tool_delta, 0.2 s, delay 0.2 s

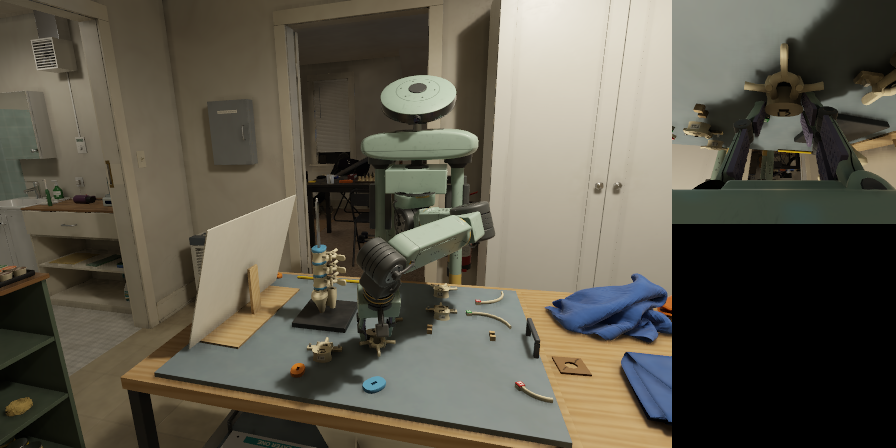R 72 449 793, 0 85 53, -100 0 0, 45. Base. Camera 1355, -1 24 97, 100 4 0

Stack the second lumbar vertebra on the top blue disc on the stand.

R441523433482510479492
